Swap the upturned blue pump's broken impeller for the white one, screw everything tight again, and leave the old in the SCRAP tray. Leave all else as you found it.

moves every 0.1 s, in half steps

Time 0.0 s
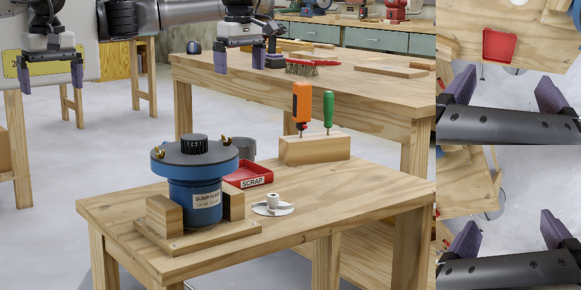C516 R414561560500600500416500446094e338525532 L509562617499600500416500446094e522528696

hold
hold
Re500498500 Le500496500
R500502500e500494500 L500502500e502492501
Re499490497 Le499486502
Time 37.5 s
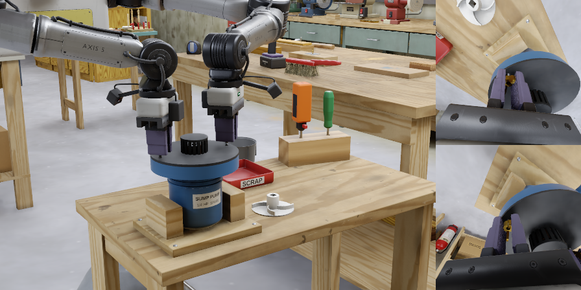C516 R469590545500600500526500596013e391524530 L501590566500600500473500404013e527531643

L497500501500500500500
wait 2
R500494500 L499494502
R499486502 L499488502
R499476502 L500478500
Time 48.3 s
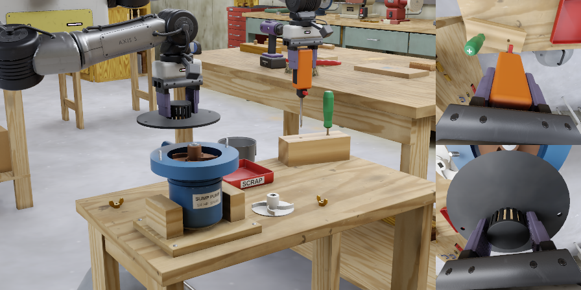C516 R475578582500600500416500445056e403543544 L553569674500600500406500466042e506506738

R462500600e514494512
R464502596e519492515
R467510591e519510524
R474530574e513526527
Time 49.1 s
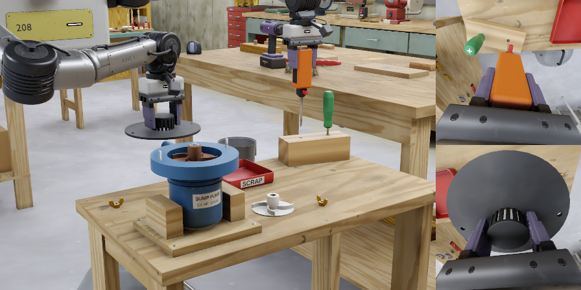C516 R464595610500600500416499446056e406552553 L553569673500600500406500466042e506507739

R500604500e477560522
R500602500e479554523
R500600500e483544523
R501588498e487536520
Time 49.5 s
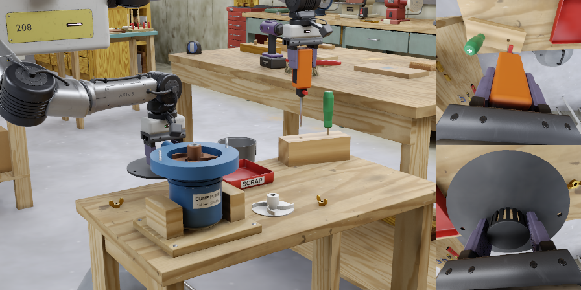C516 R464616610499600500416499446056e402564558 L553569674500600500406500466042e506507739

R500572500e490528519
R502552501e494520515
R502536501e496514512
R503520499e497508505
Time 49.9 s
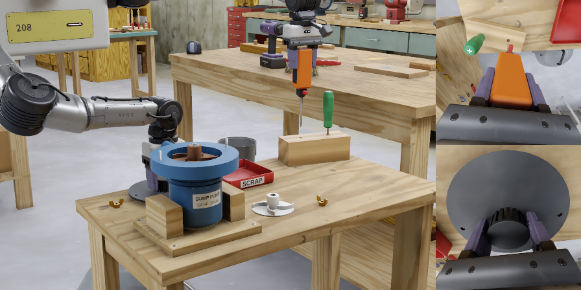C516 R464631610500600500416500446056e400569562 L553569673500600500406500466042e506507739

R500512500500500500519e498504504
hold
hold
hold
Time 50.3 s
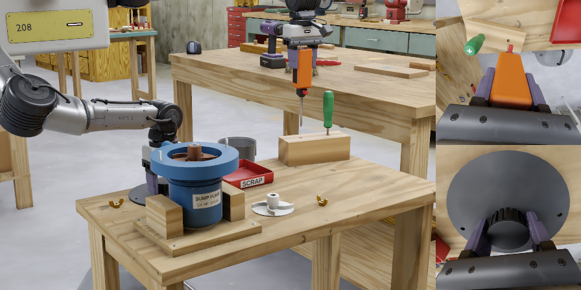C516 R464633610500600500416500446057e400569562 L553569673500600500406500466042e506507739

hold
hold
hold
hold
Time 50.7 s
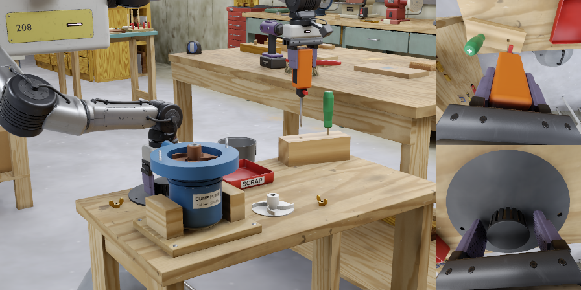C516 R464633610500600500416500446075e400569562 L553569673500600500406500466042e506507739

R500492500 L494494490500504500500
R501482498 L486490475500512500500
R502466496501498498500 L475484453500522500500
R504450493500492496460 L464480435500532500500
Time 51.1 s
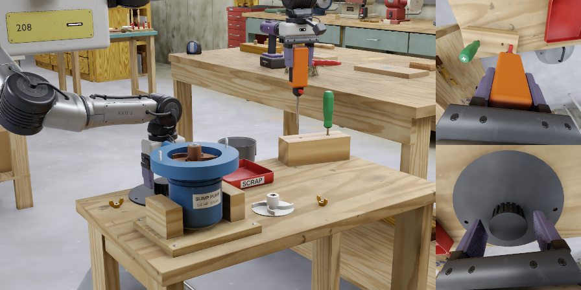C516 R464627610501600500417501445075e400568561 L548566666500600500402500478042e508507737

R504432484497474489460 L456476422500540500500
R506420476493456483460e501446448 L451474414500542500500
R506408467490440476500e497430437 L450474412500544500500
R508402459486428472500e491418432 L451472410500544500500
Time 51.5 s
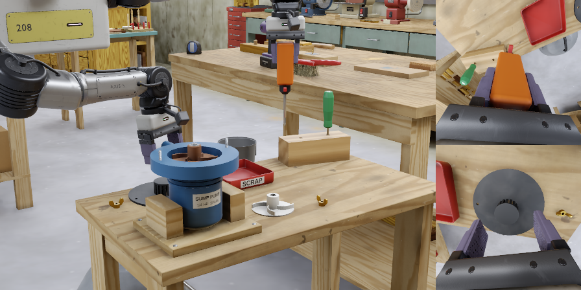C516 R465609604517599497444507418074e400557550 L538561647500600500401500511042e515510728

R509400457480422469500 L451472410500544500500
R511398458474420468460 L448474411500544500500
R509400457467424469460 L450474412500544500500
R509400457463426471460 L450474412500542500500
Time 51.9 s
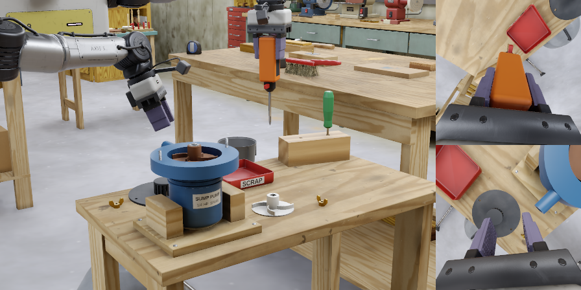C516 R467586595542590494500493400039e396537536 L526555628500600500410500544042e525513712

R509398457458428473460e479390459 L450472412499544502500
R509398455453430473466 L450472412499544502500
R510408448449434472500 L450474412500542500500e527498399
R509422441444438472500 L450474412500544500500
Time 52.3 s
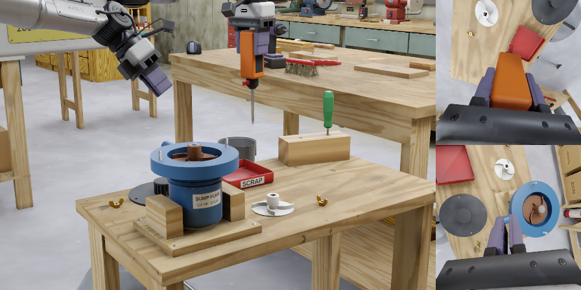C516 R469565584564576491543454423003e389514528 L515550608500600501430500571042e532515690

R510446426440440472500 L450472412500544500500
R512466411437444473500 L450474412500544500500
R509482407440452477500e440466477 L448474411498544499500
R506492412443462479500e449478481 L450472412498544499500
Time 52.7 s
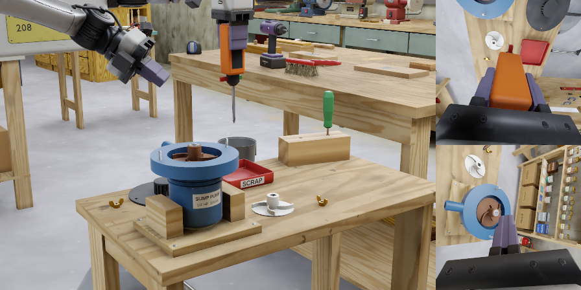C516 R471558567580559489553422467000e376502522 L505545591500600500454500589042e534514666

R505498437458474484500e464494487 L451472414500542500500
R505498462473484490500e479502493 L449474413500542500500
R503498481487494495500e492502498 L449474413500544500500
Re496502498 L451474414500544500500e471472407
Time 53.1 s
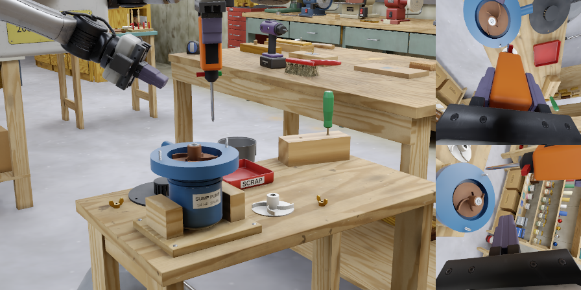C516 R471558557586550488549413494000e371501520 L492539569500600501490499600042e529512642

R500500500500500500500 L456480422500538500500e470462425
L463488434498532499500e471474436
L475502454498522499500e478492456
L486512475499512502500
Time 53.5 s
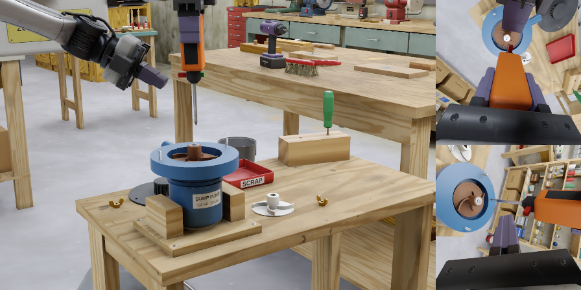C516 R471558557586550488549413494000e370502520 L485538556500600500511500599042e523507628

L496512491499506502500
L501510498
L502506501
hold
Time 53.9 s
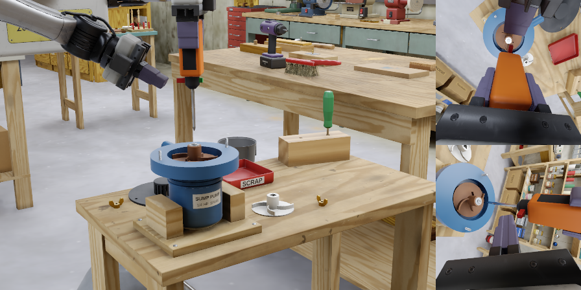C516 R471558557586550488549413494000e370502520 L485540556500600500513500599042e523508627

L500498500
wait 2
R505500498
R513500498
R522500498
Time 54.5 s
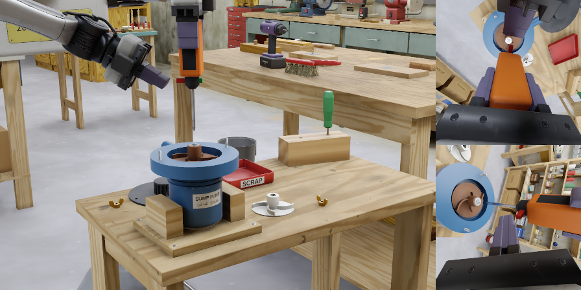C516 R473558557586550488549413494000e371502520 L485540556500600500513500599042e523508627

R525500500
R524500497
R520500497
R514500499
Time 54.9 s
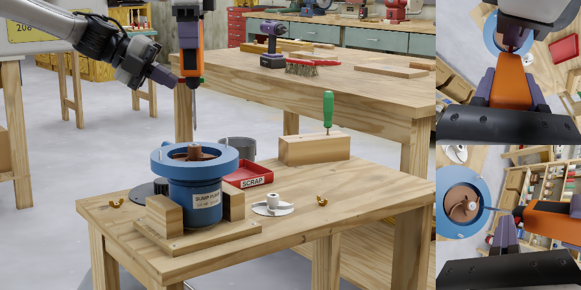C516 R477558557586550488549413494000e375502522 L485540556500600500513500599042e523508627

hold
R496498500
R487498500
R477500501
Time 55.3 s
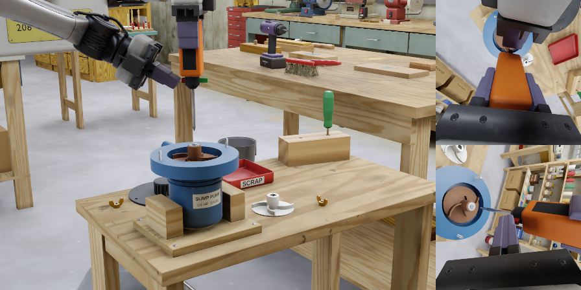C516 R477558557586550488549413494000e375502522 L485540556500600500513500599042e523508627

R470500504
R473500504
R481500501
hold
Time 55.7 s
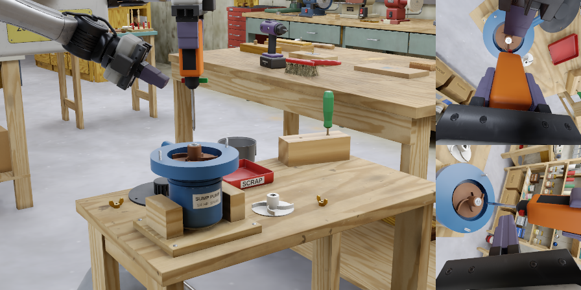C516 R471558558586550488549413494000e370502520 L485540556500600500513500599042e523508627

hold
R500500500
hold
hold
L500502500
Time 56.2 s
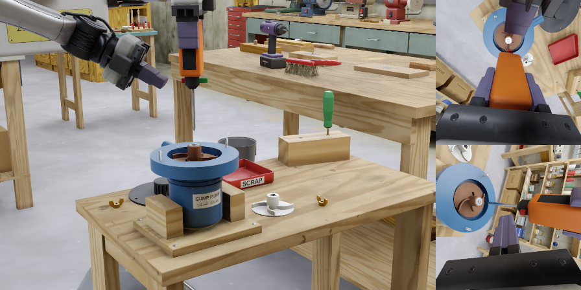C516 R471558558586550489549413494000e370502520 L485540556500600500513500599042e523508627

L500506500
L500514500
L500522500
L500524500
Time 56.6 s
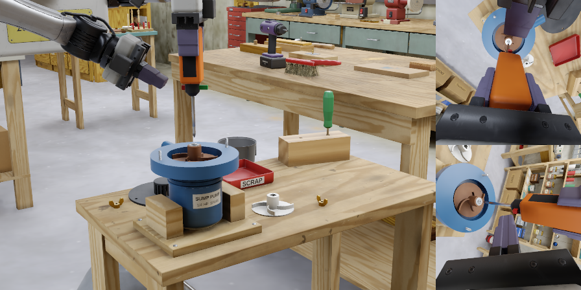C516 R471558558586550488549413494000e370502520 L485543556500600500513500599042e523510627

L500522500
L500520500
L500516500
L500514500
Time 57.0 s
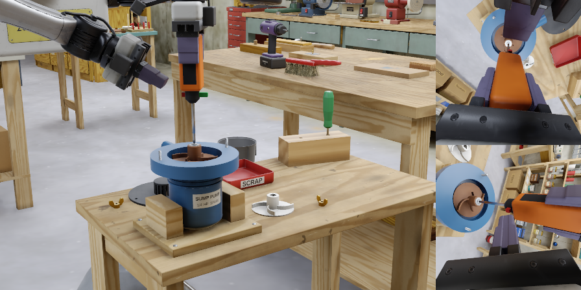C516 R471558558586550488549413494000e370502520 L485547556499600500513500599042e523512627

L500516500
hold
hold
hold
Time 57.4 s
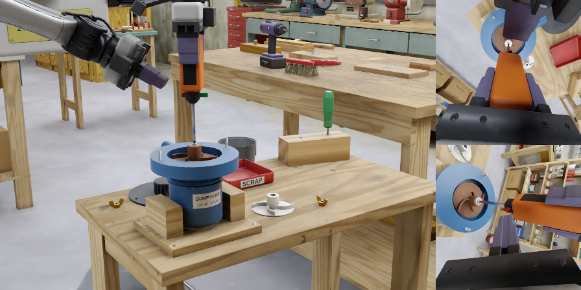C516 R471558558586550488549413494000e370502520 L485547556499600500513500599042e523512627

L500512500
hold
hold
hold
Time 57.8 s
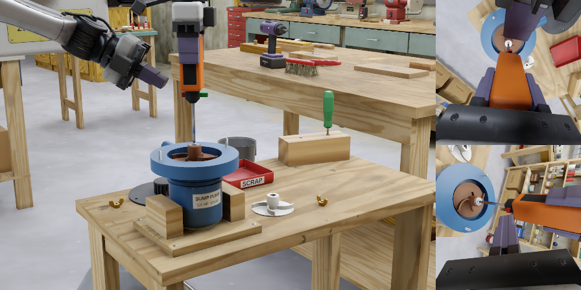C516 R471558558586550488549413494000e370502520 L485547556499600500513500599042e523512627

L499512502
hold
hold
L500512500
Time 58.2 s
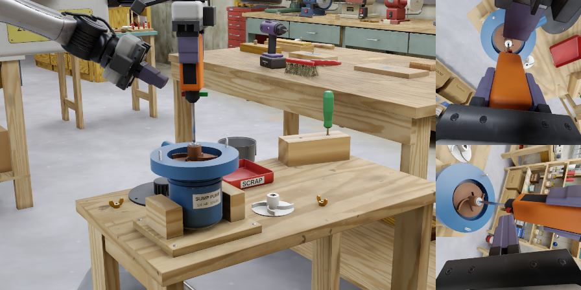C516 R471558558586550488549413494000e370502520 L485547556499600500513500599042e523512627

hold
hold
hold
L499512502
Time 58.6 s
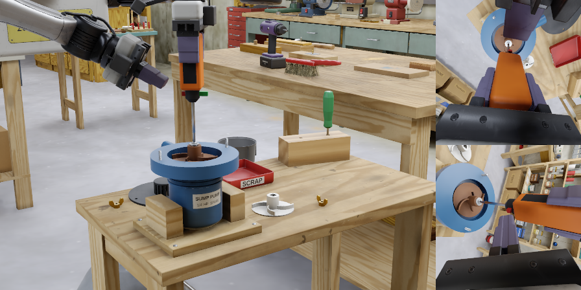C516 R471558558586550488549413494000e370502520 L485547556499600500513500599042e523512627

hold
hold
L500512500
hold
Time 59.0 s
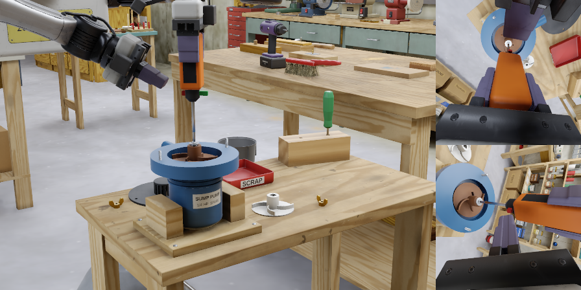C516 R471558558586550488549413494000e370502520 L485546556499600500513500599042e523512627

hold
hold
hold
hold
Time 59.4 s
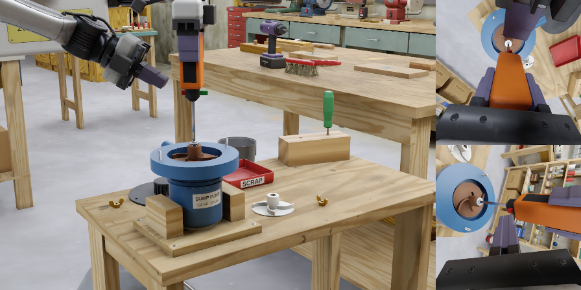C516 R471558558586550488549413494000e370502520 L485546556499600500513500599042e523512627

L499514502
L499514502
hold
hold
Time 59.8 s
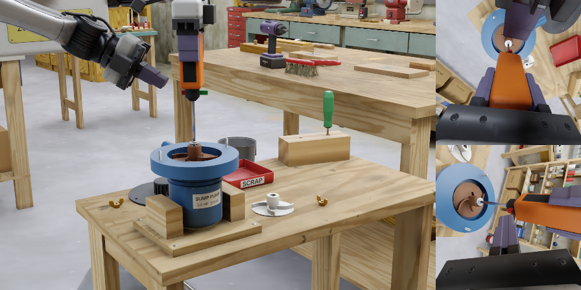C516 R471558558586550488549413494000e370502520 L485546556499600500513500599042e523512627

hold
hold
hold
L500510500
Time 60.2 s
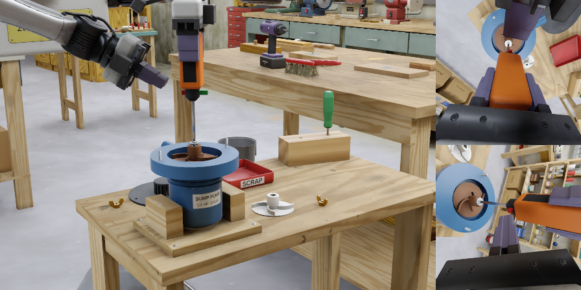C516 R471558558586550488549413494000e370502520 L485546556499600500513500599042e523512627

L500504500
L499494502501494498500
L499484502501486498500
L500478500500466500500
